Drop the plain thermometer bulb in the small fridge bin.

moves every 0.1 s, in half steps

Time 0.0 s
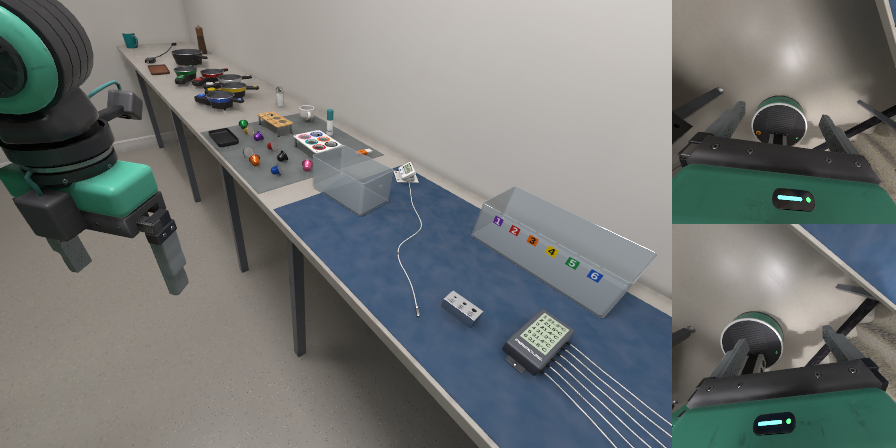C538 R544587244500600499597500478110e590572175 L445568311500600499598500478110e366552284

R498498499 L498498499
B502500499
B507501495
B515503489
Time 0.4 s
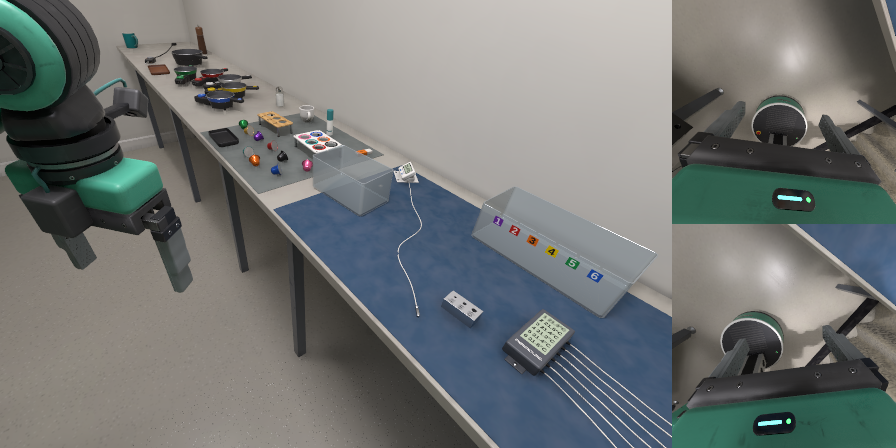C538 R546586244500600499597500477110e590572175 L447568312500600499597500477110e367552286

B523504484
B530505480
B536506475
B542507471
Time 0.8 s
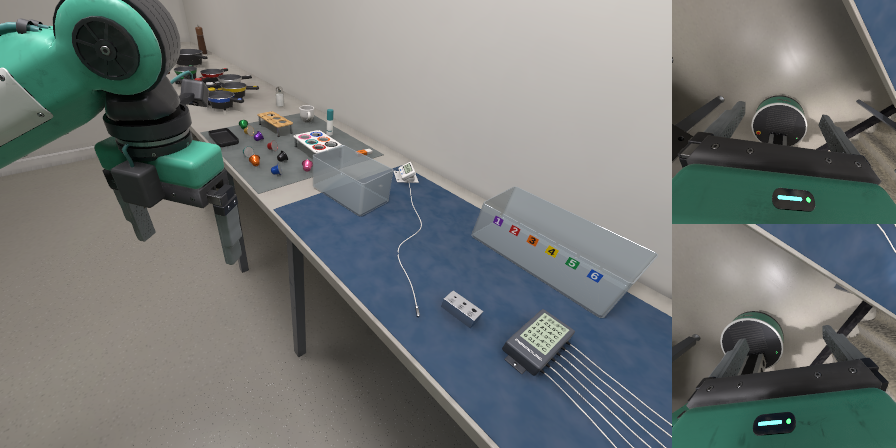C538 R552587251500600499595500470110e592572178 L459568325500600499596500471110e376552302

B547507468
B551508464
B555509461
B558509460
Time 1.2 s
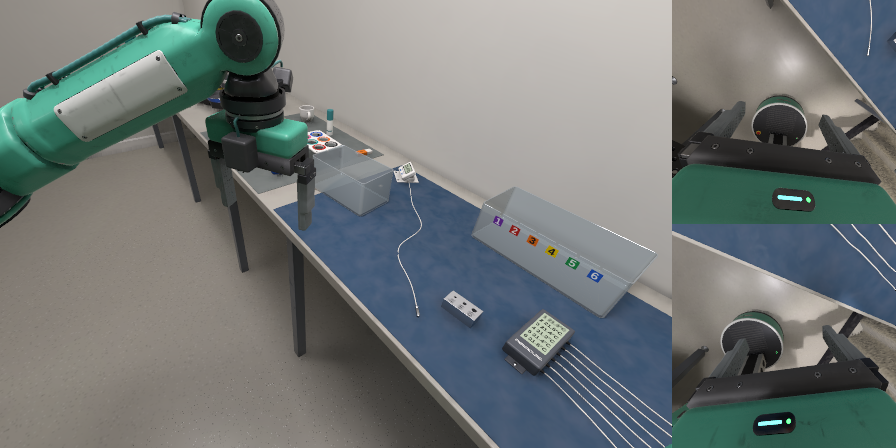C538 R564587259500600499591500459110e595572182 L480568344500600499592500460110e394552329

B559508460
B560509458
B559509459
B558509459
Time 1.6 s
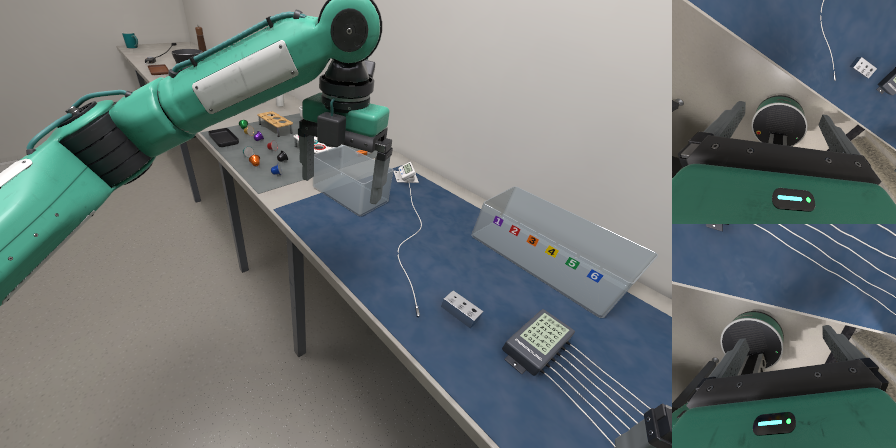C538 R579587268499600499586500448110e600572187 L506568362499600499586500449110e419552358

B555508461
B553508463
B549507466
B544507470
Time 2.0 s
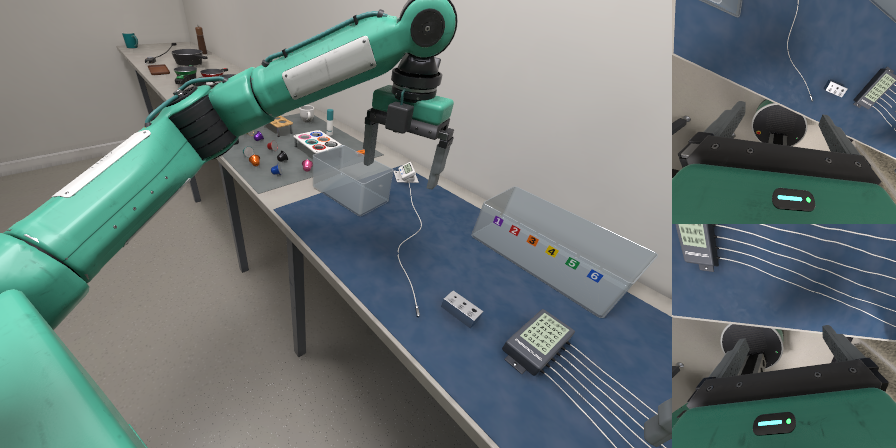C538 R593587273499600499579500439110e605572190 L530568375499600499580500440110e444552381

B538506474
B531505478
B524504483
B518503487
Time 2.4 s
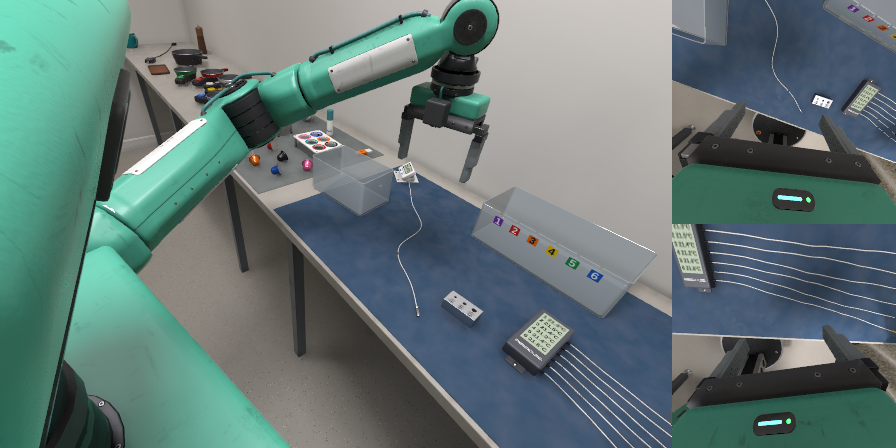C538 R600587275499600499575500434110e608572192 L544568381499600499576500435110e460552394

B510502493
hold
hold
hold
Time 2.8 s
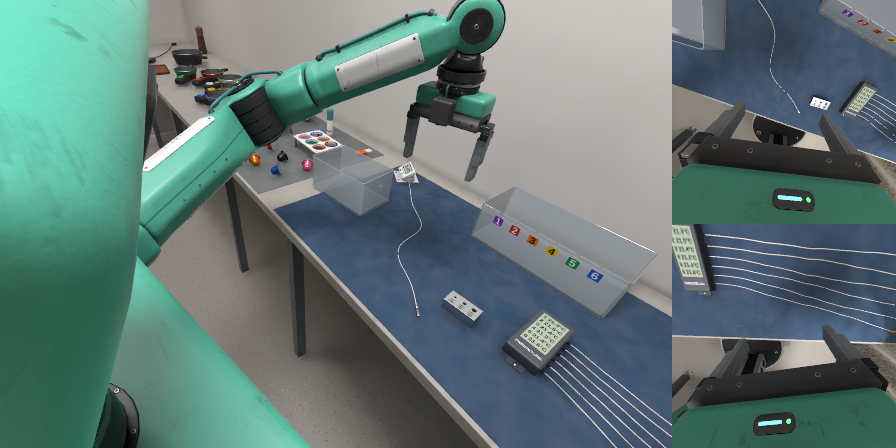C538 R601586275499600500575500434110e608572192 L546568381499600500575500434110e463552396

hold
hold
hold
hold
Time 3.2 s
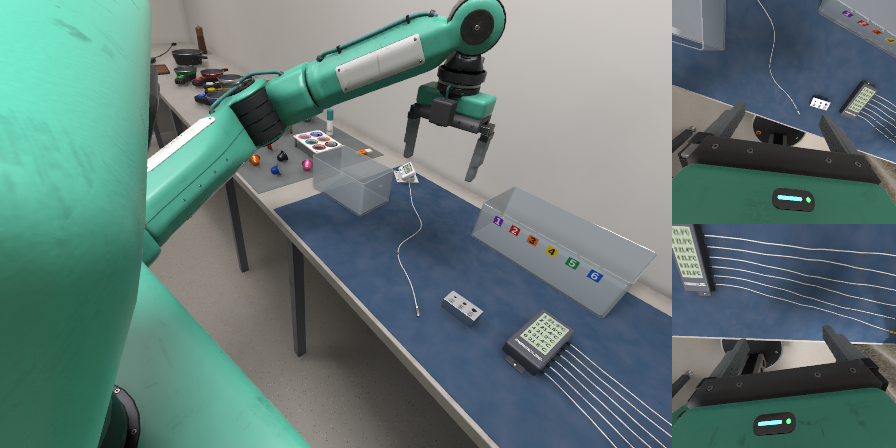C538 R601587275499600499575500434110e608572193 L546568381499600499575500434110e463552396

L493512481500494500460e496496501
L493530463500488500460e488490503
L491546445500478500460e482478502
L489556431500470498460e481466498
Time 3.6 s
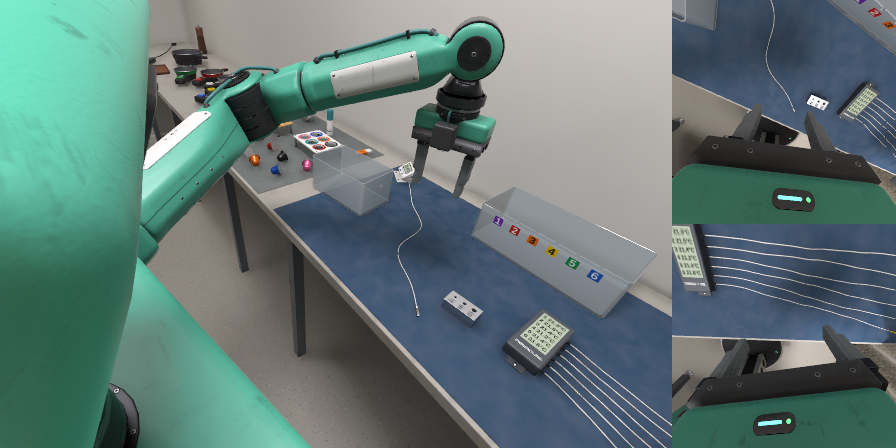C538 R601587275499600499575500434110e608572193 L545575374499600500581501442064e461549396

L488562427500464498462e490486500
L487562431500462498500e504508501
L491568436500462500500
L492572442500462500500
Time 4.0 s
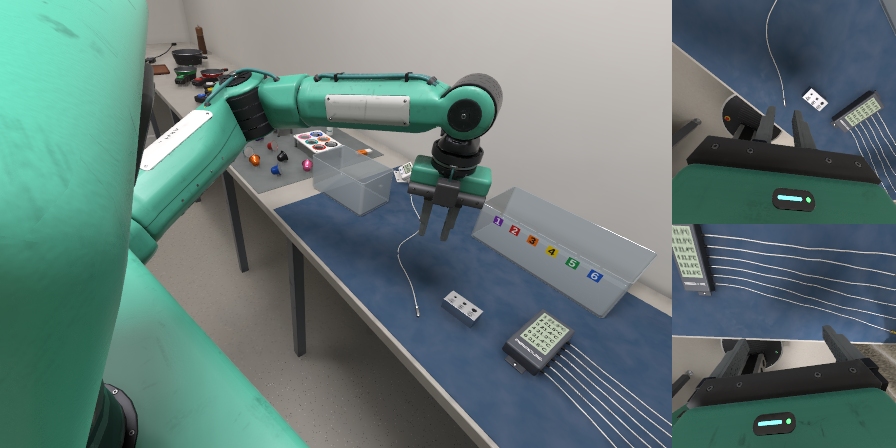C538 R601587275499600499575500434110e608572193 L543591357499600500595501470026e460549396

L491580447500462498500
L491584453500464498500
L492586465500472498500e515534501
L495578479500480498500e511534502
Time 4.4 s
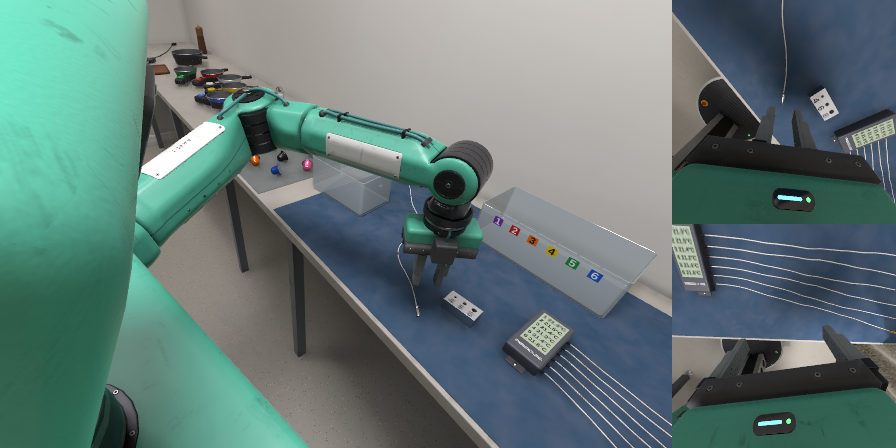C538 R601587275499600499575500434110e608572193 L542610348500600501600500494026e463556397

L497562488e509532502
L497546497e505526503
L498522499
hold
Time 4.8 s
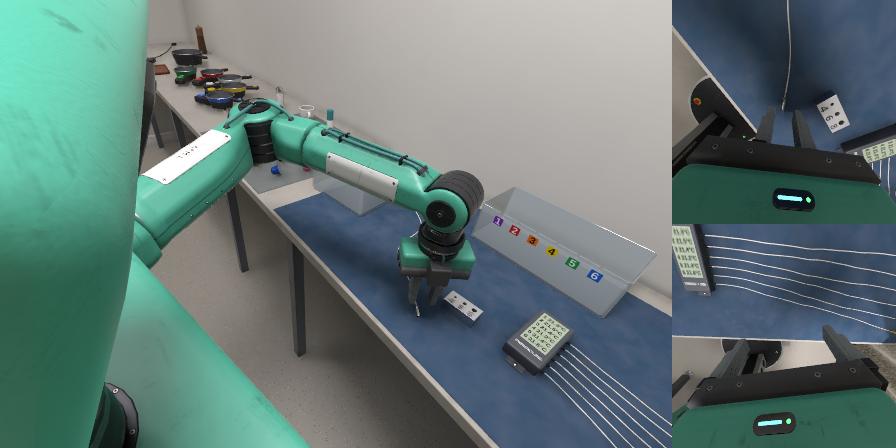C538 R601587275499600499575500434110e608571193 L542619347500600501600500496026e464561397

L498498499
hold
hold
hold
L496496501
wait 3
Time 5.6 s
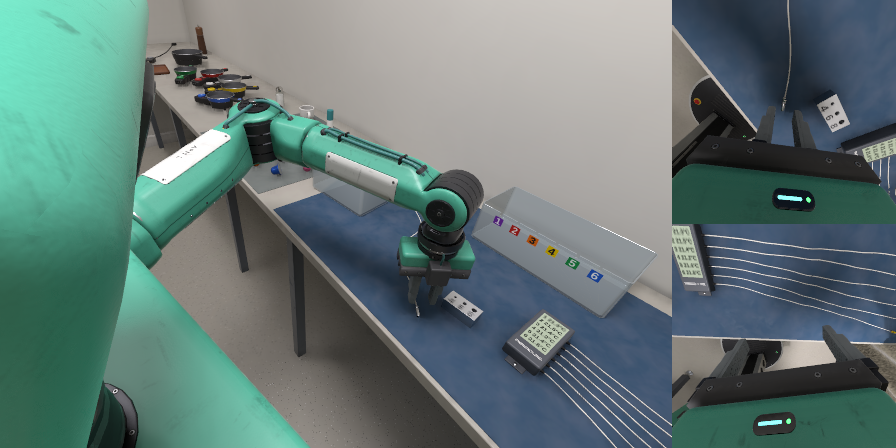C538 R601587275499600499575500434110e608571193 L542618347500600500600500496026e464561397

L496514501498498500500
L496530501
L496536501
L496532499
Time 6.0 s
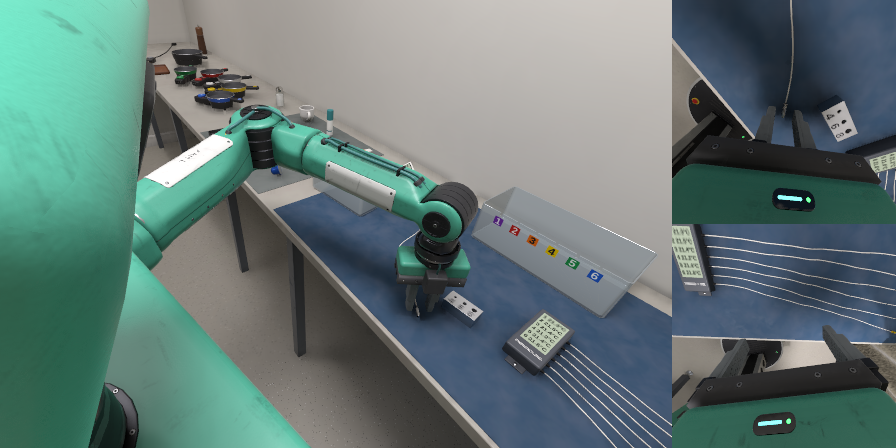C538 R601587275499600499575500434110e608571193 L542624347500600500600500497026e464564398

L496524499
L498516500500500500500
L498508500
hold
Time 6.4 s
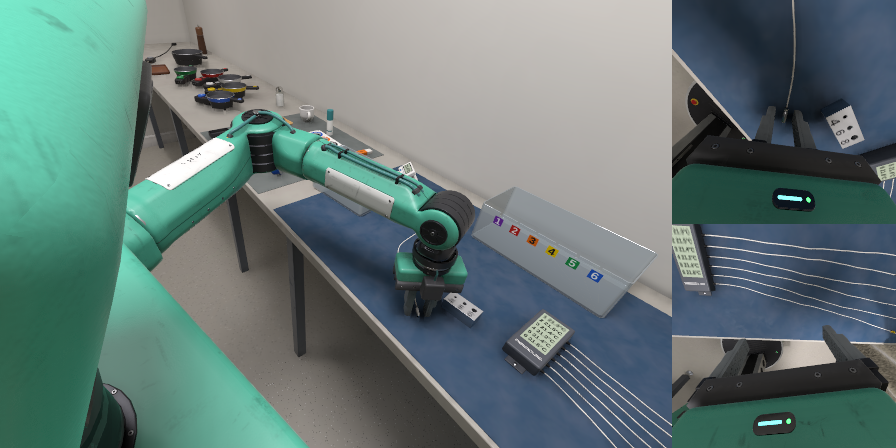C538 R601587275499600500575500434110e608571193 L542627347500600500600500497026e464566398

L498504500500500500474
hold
hold
hold
L500500500
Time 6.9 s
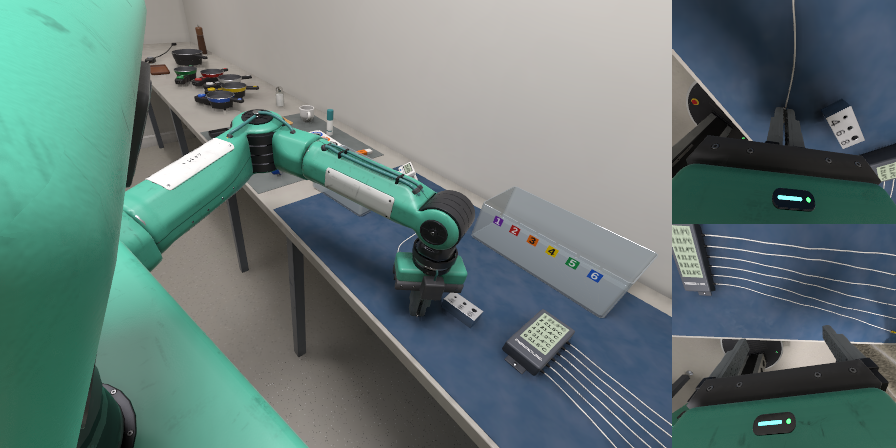C538 R601587275499600500575500434110e608572193 L541627347499600499600501497004e464566398

L499486502
L500466508
L495444522500504500500
L489432540500508500500e477466506
